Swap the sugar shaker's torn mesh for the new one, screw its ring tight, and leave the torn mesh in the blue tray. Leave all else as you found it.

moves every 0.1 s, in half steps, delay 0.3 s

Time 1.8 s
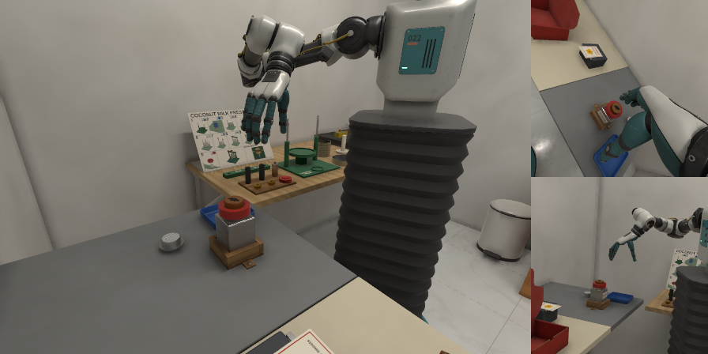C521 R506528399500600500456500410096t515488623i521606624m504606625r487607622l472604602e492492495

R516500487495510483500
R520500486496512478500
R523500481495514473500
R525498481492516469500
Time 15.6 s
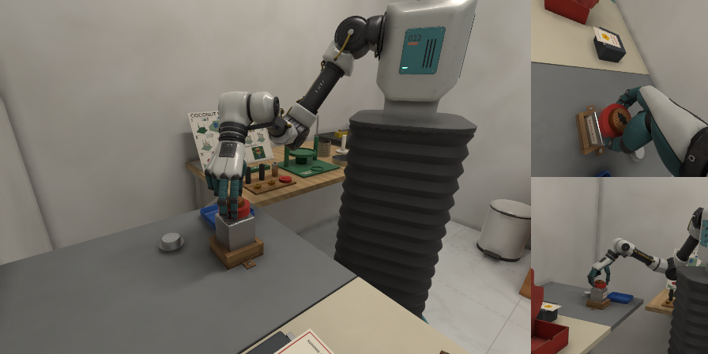C521 R484564380499600501496501400062t515508624i524585625m506585625r490542556l478542551e521539470

R502498500500562500500t499496500i500504500m500504500
R504498499500600500500t500489499i500511500m500511500r500499502l500499502
R504496499498612500500t500491500r500499503l500499503
R504496499498612502500t500495500i500504500m500505500r500499507l501498506
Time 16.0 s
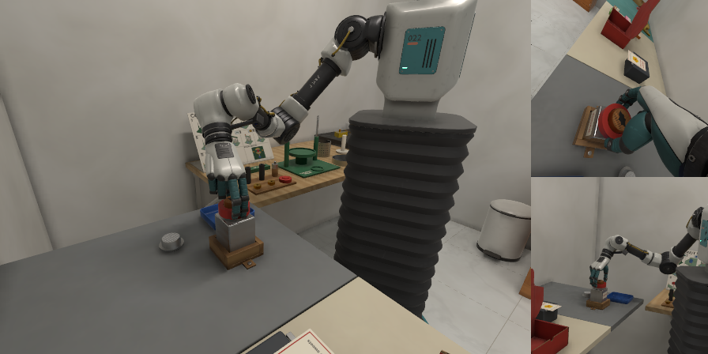C521 R484564380500600500533500406066t516505624i524587625m506587625r490542556l478542551e515535467

R502496498500612502500t500501500l501499503
R502496498500614502500t500502500m500499500
R502496498500618500500r500500502l500500502
R502496500500620502500r500500502
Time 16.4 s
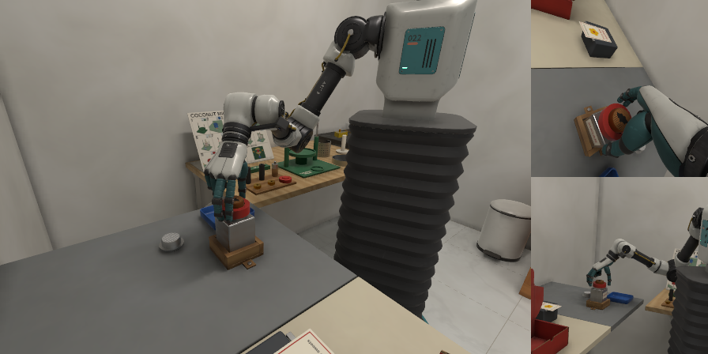C521 R484564380500600500465500406086t515496624i524597625m506597625r490541560l478540554e529544467

R502496502502624502500r500500502
R502496500502622502500r500500502l500500502
R502496500500624500500
R502496500500614502500t500509500i500493500m500493500l501499502
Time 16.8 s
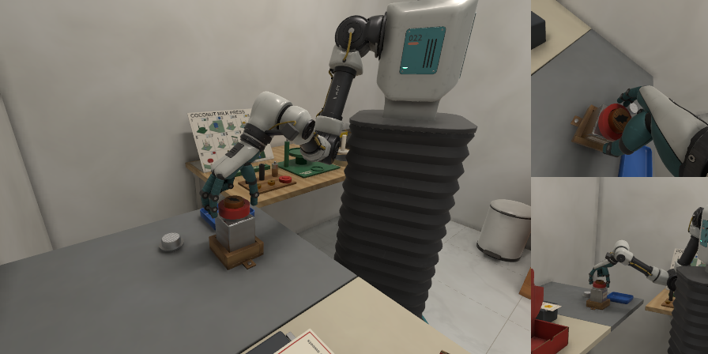C521 R484564380501600499408500460083t515498624i524595625m506596625r490540564l478540557e548549450

R504494499502580502500t500514500i500488500m500488500
R504494499502538502500t500513500i500489500m500488500
R502494502500506500500t500503500i499500500m500499500
R502496502500484500500t501513500i499497500m500497499r500500498l500501498
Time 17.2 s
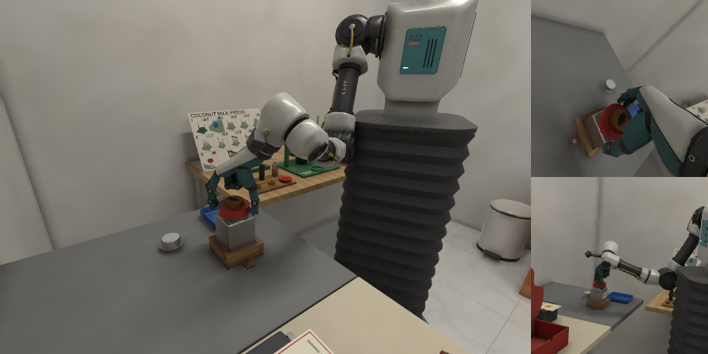C521 R484564380500600499408500539079t515500624i524594626m506594625r490540566l478539559e552543432

R502496502500442500500t502525498i499491500m500491499r500500497l500500497
R502496502500406500500t502531496i499486500m500487498r500500497l501500497
R500496502500384500500m500487498r500500497l501500497
R500496502500380500500t501533494i499483498m500483497r500500497
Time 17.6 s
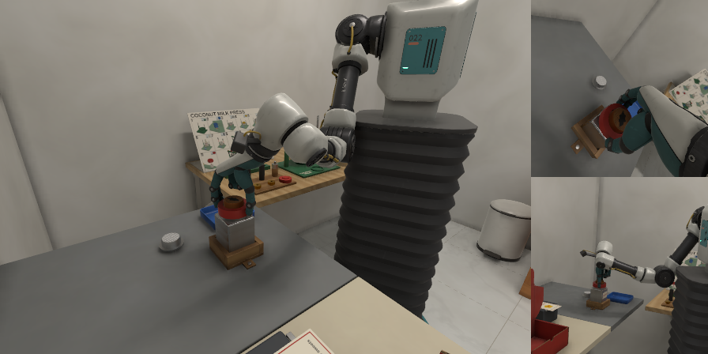C521 R484564380500600500414500550065t515507624i524587626m506587625r490540566l479539559e551541429

R500496500500378502500r500500497l500500498
R502496500500378502500r500500497l500500498
R502496500500382500500l500501498
R502496500500382500500r500501497l500501498
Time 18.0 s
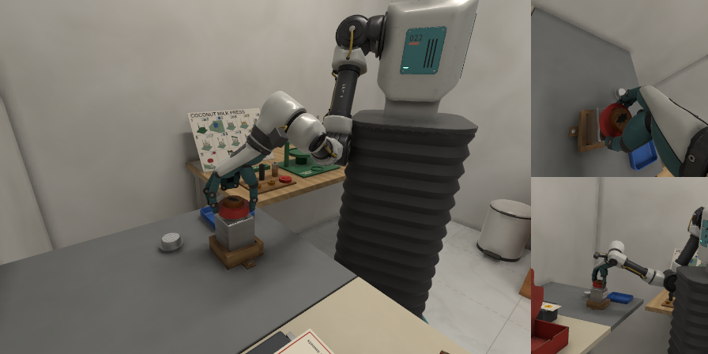C521 R484564380500600500401500483062t516509625i524586626m506586625r490540562l479539556e551548444

R502496500498386500500
R504496499498390500500
R504496499500386498500r500501499l500501499
R504496497500386498500t500528495i499486499m500486498
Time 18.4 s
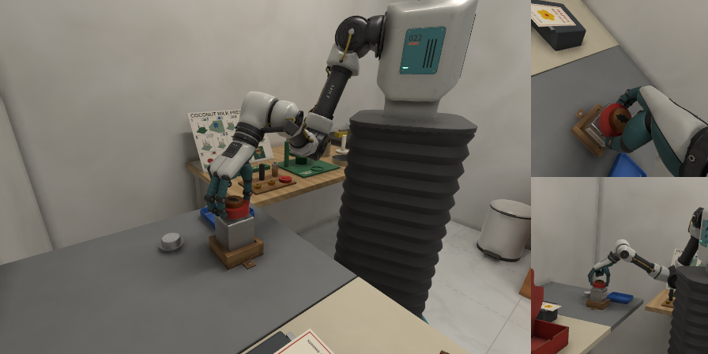C521 R484564380500600501444501417062t516509625i524585625m506586625r490540559l479540553e536547462

R504494497498412498500t500512499i500494500m500494499
R504494499498452498500t501500500i500501500m500501500r500499500l500499501
R502496500500516500500t501498500i500503500m500503500
R502496500500572500500t501496500i500505500m500505500
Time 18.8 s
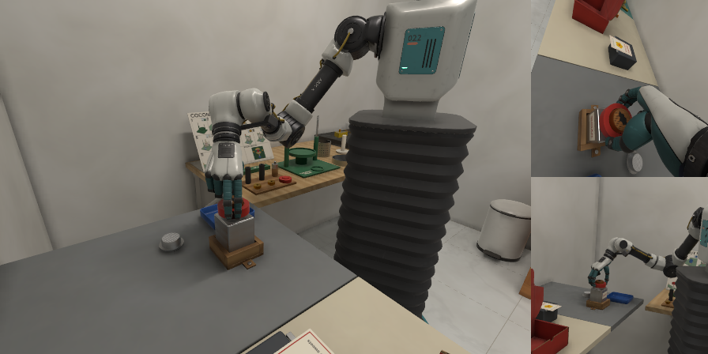C521 R484564380499600501517501401062t515509625i524585625m506586625r490541557l478541552e518537468

R504496501500604500500t500490500i500511500m500511500r500500503l501499502
R504496501498612500500t500491500i499508500m500507500r500500504l501499504
R502496500498614500500t500495500i499504500m500503500l500499503
R500498500498614500500t499500500i500499500r499501504l500500502
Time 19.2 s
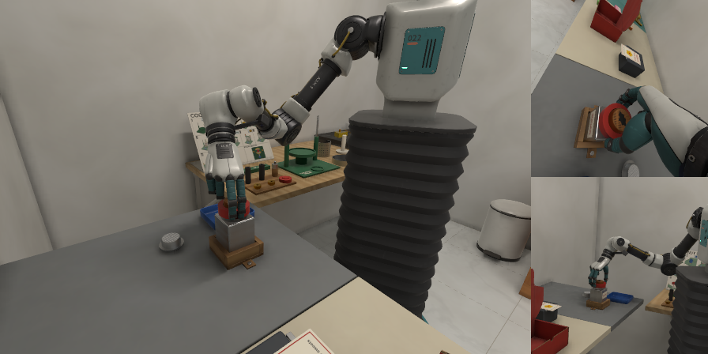C521 R484564380499600501516501401068t515505624i524589625m506589625r490540557l478540553e518537469

R500498500500614500500t500501500i500499500r500501504l500500502
R502498500502618502500t500501500
R502496500502622502500r500500502l500500502
R504496499502622502500r500499501
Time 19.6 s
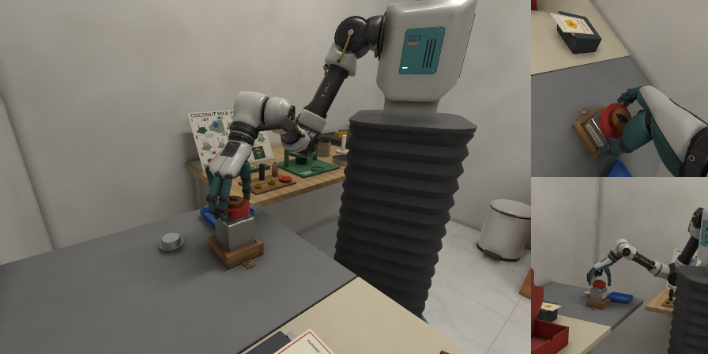C521 R484564380500600499444500417084t515497625i524596625m506596625r490541562l478539556e535547463

R502496500502624502500l501500502
R502496500502624500500r500499501
R502496500500608502500t500509500i500490500m500490500
R502496502500572502500t500511500i500488500m500488500
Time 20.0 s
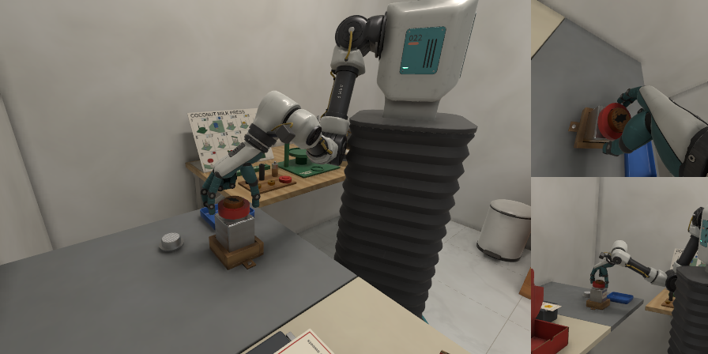C521 R484564380500600499401500483082t515498625i524595625m506596625r490541565l478539558e551548444

R504496501502532502500t500511500i500488500m500488500
R502494502502504500500t500504500i500500499m500495500
R504494501500492500500t500508500i499496500r500500499l500500499
Rt501521499i499490500m500491499r500500497l500500497
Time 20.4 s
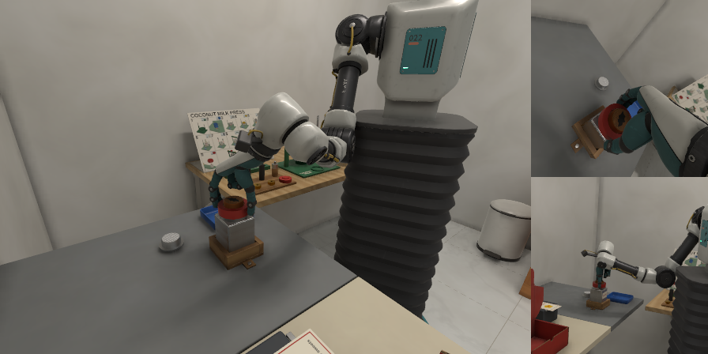C521 R484564380499600499414500551067t515505625i524587625m506587625r490540566l479539560e551541429

R504496501500496500500t501533495i499484499m500485497
R502496500r500500497l501500497
Rt501533494i498482498m500483496r500500497l501501497
R502496500500496500500t501530495i498483498r500500497
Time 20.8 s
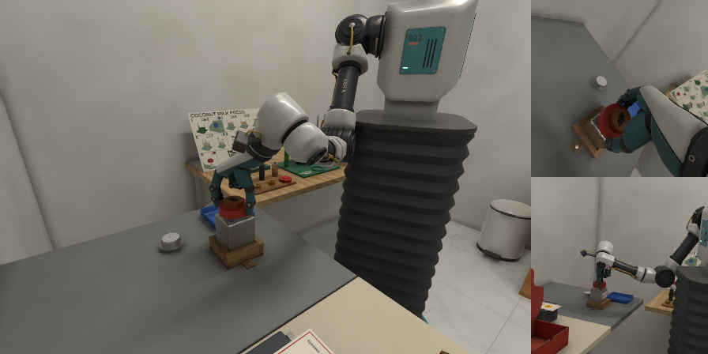C521 R484564380499600500414500551064t516507625i524585625m506585626r490540565l479539559e551541429

R502496500500464500500t501526496i498485499m500486497r500500497l500500498
R502496500500420500500t501524497i499487499m500487498r500500497l500500498
R502496502500390500500t501523498i499488499m501488498l500500498
R502496502500380500500t501522498i499489499m501489498r500501498l500501498
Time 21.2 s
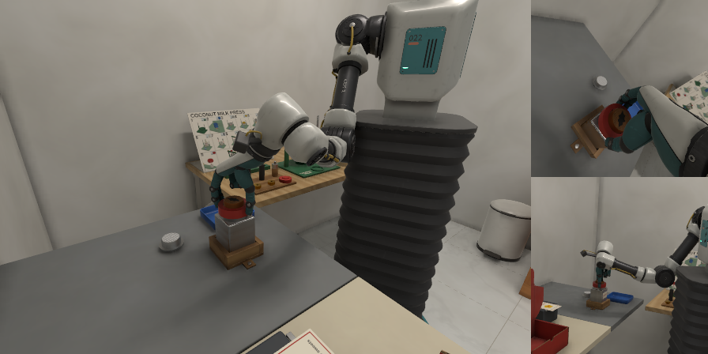C521 R484564380500600500413500550062t515508625i524585625m506585625r490540561l479540555e551541429

R502496502500380500500t501521498
R502496500500382500500t501520498m500490498l500501499
R502496500500382500500i499490500r499501499l500501499
R502494500500384500500t500519499m500491499
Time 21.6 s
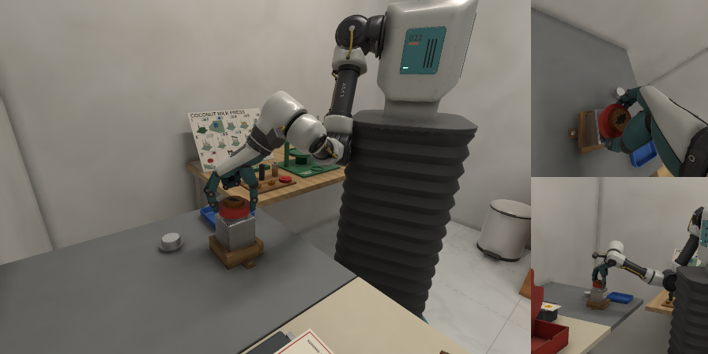C521 R484564380500600500401500488062t515507624i524584625m506585625r491540558l479540552e552547443

R502494502500386500500
R502496502500390498500r500502499
R502496502500388498500
R502496502502386498500
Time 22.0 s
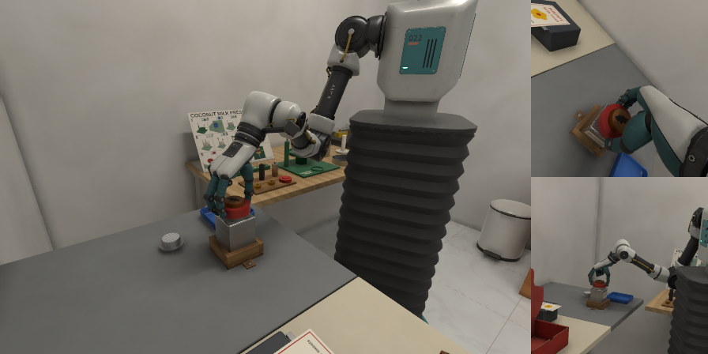C521 R484564380499600500440500420063t516507624i524585625m506585625r490541557l478541551e538547461

R502494500500404498500t500509500i499495500m500495499
R502494500500440498500t501500500i500499500m500499500r500499500
R502496502500496500500t500498500i500502500m500502500
R500496502502556500500t500497500i500505500m500505500
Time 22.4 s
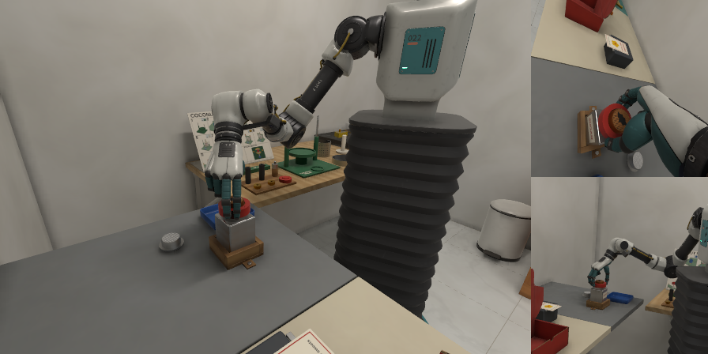C521 R484564380499600500512500401063t515507624i524585625m506585625r490543556l478542551e519537469

R503498504502598500500t499492500i500510500m500510500r500499502l500499501
R502496502500612500500i500509500r500499506l501497503
R502496500498612500500t500496500i500505500m501505500l500498505
R502496498498612500500l500499503
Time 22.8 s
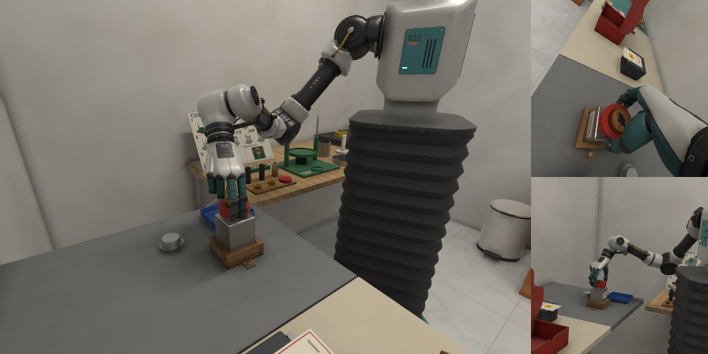C521 R484564380499600500522500402068t516504624i524588626m506587625r490542556l478542551e517536468

R502498500500614500500t500501500r500500502l500500502
R502500500502618500500r500500502l501500502
R502498500502622502500r500500502
R502498500502622502500r500500502l500500502
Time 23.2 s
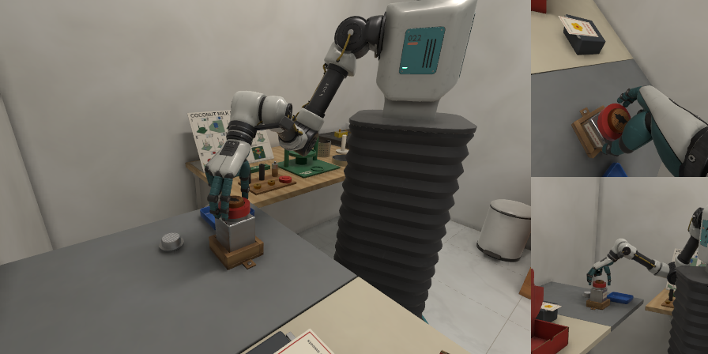C521 R484563380500600499449499414083t515497625i524596626m506595626r490541562l478539555e534546464

R502498500502622502500r500500502l500500502
R502498500502622500500
R502496500502616500500t500505500i500495500m500494500r500499501l500500502
R502494502502584502500t500511500i500489500m500488500
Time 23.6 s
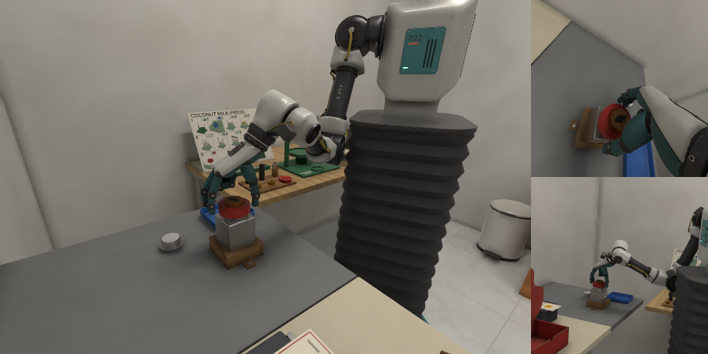C521 R484563380500600499403500478082t515498625i524596626m507595626r490541564l479539557e551548445

R504494501502544502500t500511500i500489500m500488500
R504496501500510500500t500510500i500490500m500495500
R502496502500486500500t500497500i500496500m500500499
R502496502500446500500t500505500i499498500m500496499l501500499
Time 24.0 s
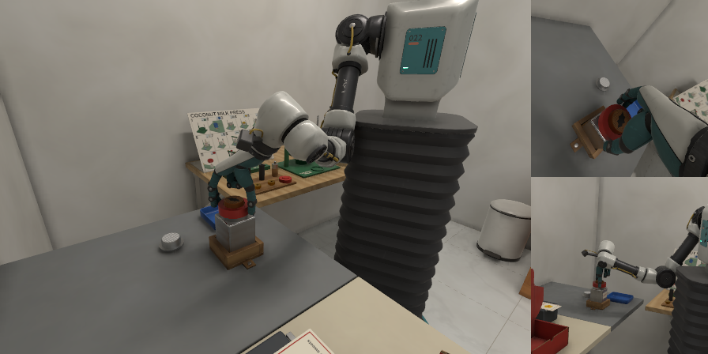C521 R484564380500600500413500549072t515503625i524590626m506589626r490540566l478539560e551541430

R502496500500408500500t500513500i499496500m500493499r500500497l501500497
R504496499500386500500t501520499i499493500m500491499
R502496502500380502500t500518499r500500497l501500497
R502496502500378502500t500518499i500491500m500490499r500500497l501500497
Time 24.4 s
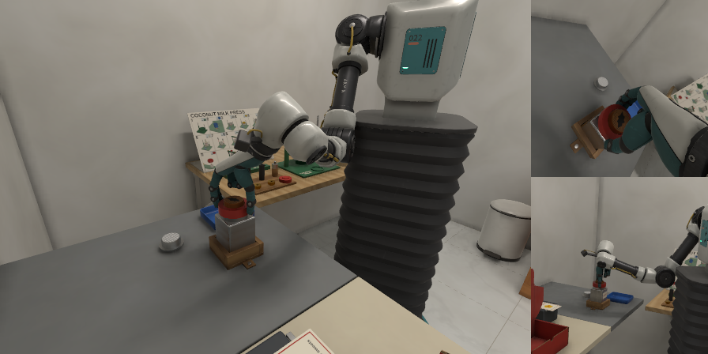C521 R484564380500600500409500542066t515504625i524585626m506585625r490540566l479539560e551542431

R502496502500378500500r500500497
R502496500500382500500r500500497l500500498
R502496500500386500500r500500497l500500498
R502496500500388500500
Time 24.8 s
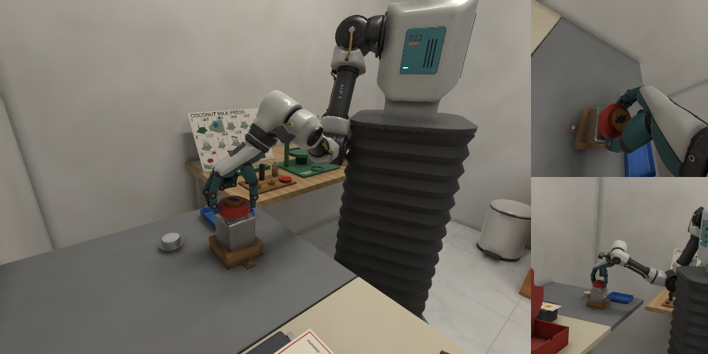C521 R484563380500600500406500465063t516507625i524585626m506585625r490540562l479539556e550548448

R502496502500390498500i499492499r500501498l500501498
R502496502500386498500
R502496502502384498500t499516499m500491499
R502496502500408500500t500507500i500496500m500496499
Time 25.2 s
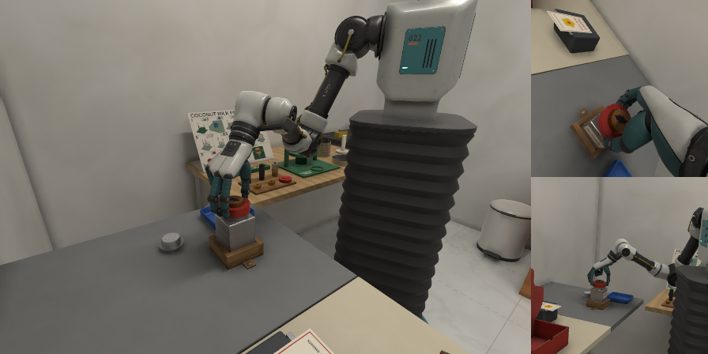C521 R484563380499600500459500409063t516506625i524585626m507584625r491539559l479539553e531545465

R502496502500448498500t500499500i500500501m500501500r500499501l500499501
R500496502500510498500t500498500i500503500m500503500
R500496502502568500500t500496500i500504500m500504500
R502498502500604500500t500492500i500509500m500510500r500500502l500500502
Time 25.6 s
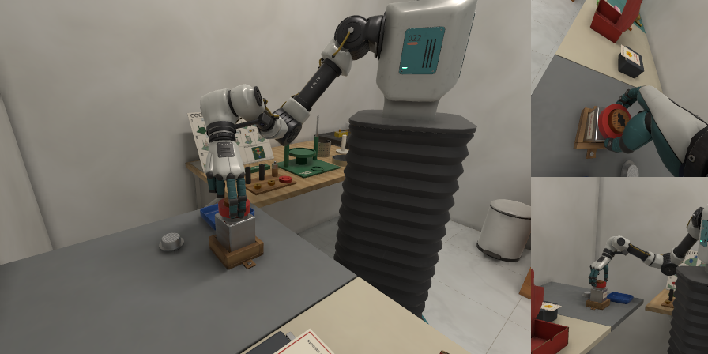C521 R484563380499600500530500405063t515506625i524585625m507585625r491540557l479540552e516535467

R504496501498614500500t500494500m500508500r500500503l500500503
R502496500498614500500l501499503
R502498498500614500500r499501505l500500502
R500498498502614500500l500500502
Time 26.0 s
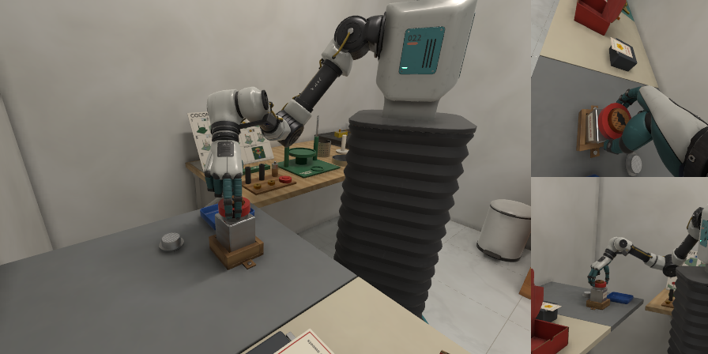C521 R484563380500600500500500400074t515501625i524591626m507590625r491539559l479539553e520539470

R502498500502620500500l500500502
R502496500502622502500r500500502
R504498501502624502500l501500502
R502498500502622502500
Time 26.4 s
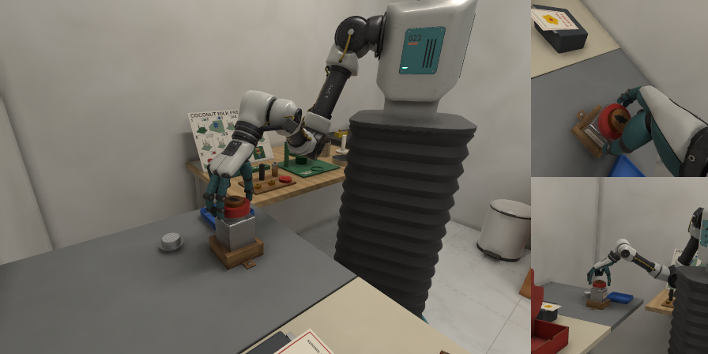C521 R484563380500600499431500428082t515498625i524595626m507595625r490540564l478539557e540548459

R502498500500624500500
R502496500500612502500t500508500i500494500m500492500
R504494499502576502500t500511500i500490500m500488500
R504494501502536500500t500511500i500490500m500488500
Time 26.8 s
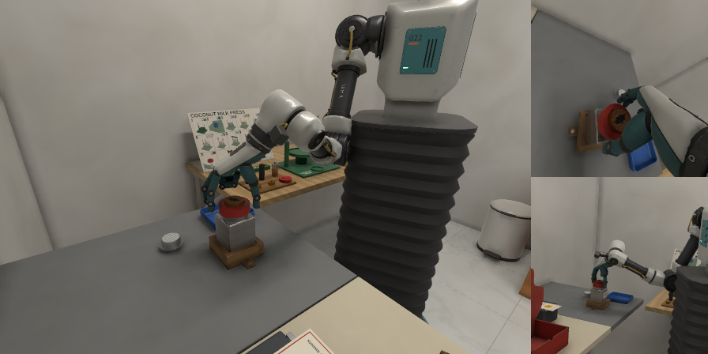C521 R484563380500600499400500502082t515498625i524595626m507595625r490540566l479539559e552546440

R502496502500506500500t500498500i500491500m500495500
R502496502500492500500t500503500i499502500m500498500
Rt500511500i499501500m499496499r500501498l500501498
Rt500519499i499498500m500494499r500500497l500500497
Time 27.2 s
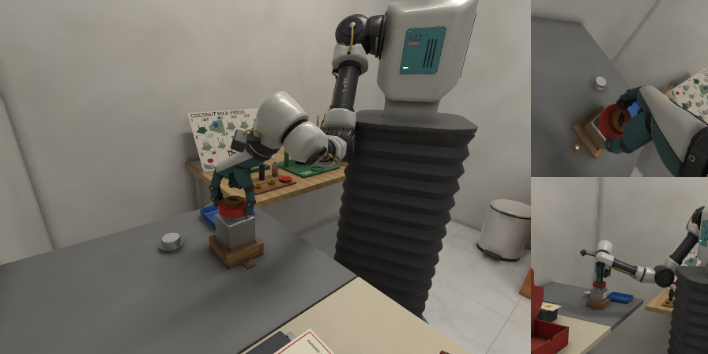C521 R484563380500600500416500554066t515505625i524586626m507586626r490540566l479539559e551540429

Rt500518499i500494499m500492498r500500497
Rt500518499i500492500m500490499r500500497l501500497
R500496502500498500500m500489499r500500497
R500496502500468500500r500500497l501501498
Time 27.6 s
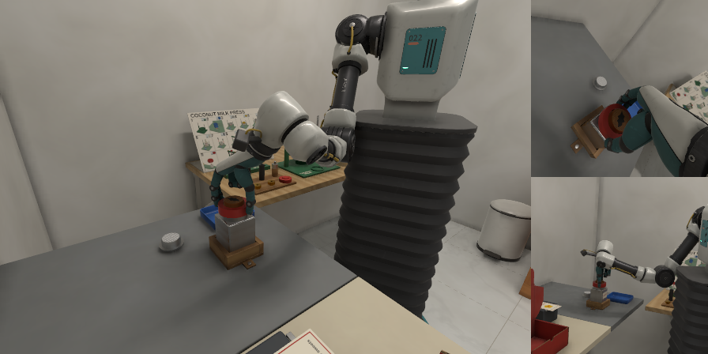C521 R484563380500600500414500551064t515507625i523586626m506586625r490540564l479539558e551541429

R500496502500424500500m500490498r500500497l500500498
R502496502500390500500
R502496502500382500500r500501497l500501498
R502496502500380500500
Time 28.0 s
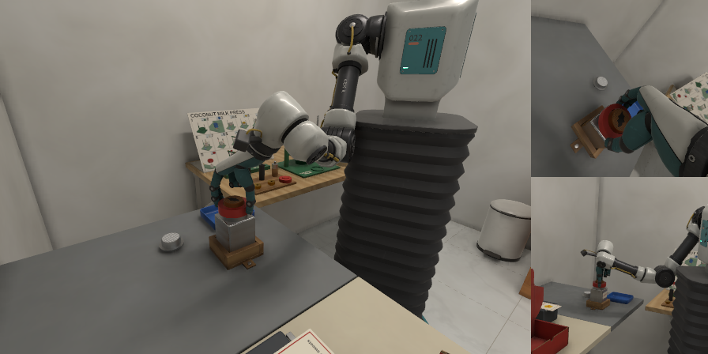C521 R484563380500600500411500545063t515507625i524585626m506585626r490540561l479539555e551542430

R502496500498380500500
R502496500498382500500t499518499r499501499l500501499
R502496500500386500500
R502496500500390500500
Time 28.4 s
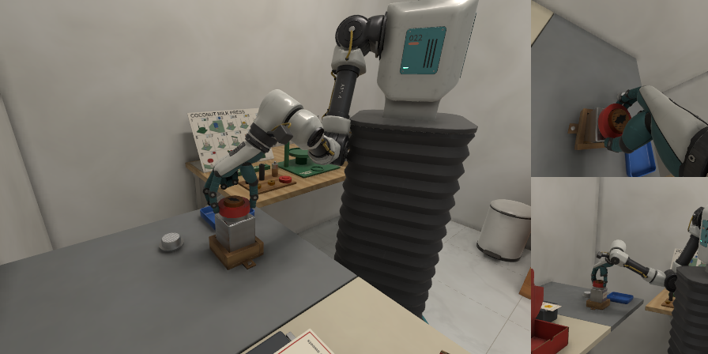C521 R484563380500600501404500471063t516507625i524585626m506585625r490541558l479540552e550548446

R502496500500390500500t498518499r500501499
R502496502500388498500
R502496502500386498500
R502496502500396498500t499511500i499496500m500494500
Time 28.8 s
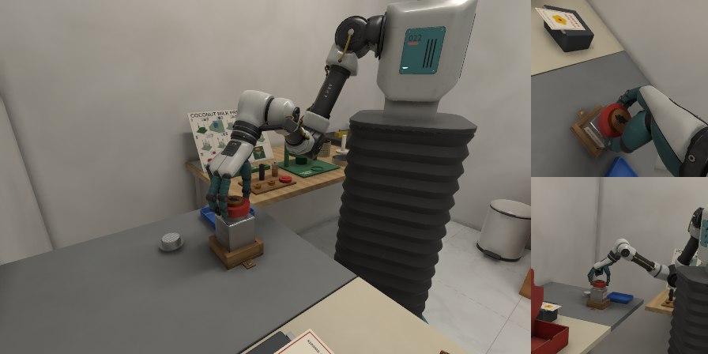C521 R484563380499600501452500412063t516507625i524585626m506585625r490542557l478541551e533546464

R502496500500430498500t501501500i500499500m500499500
R502496500500484498500t501498500i500502500m500501500
R500496500500546500500t500496500i500504500m500503500
R502496502500592500500t500493500i500508500m500510500r500499502l500499501
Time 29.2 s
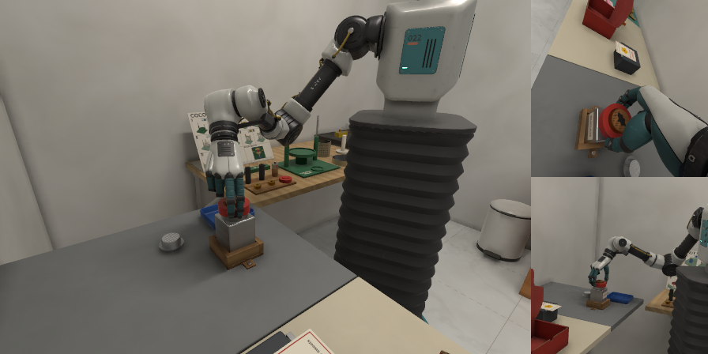C521 R484563380499600500525500403063t515507625i524586626m506585625r490542556l478541551e516536468

R504496501500612500500t500493500i500507500m500510500l501498503
R504496501500614500500t500496500m500506500r500499506l500498505
R502498500500614500500t499499500r500499504
R502498498500612500500
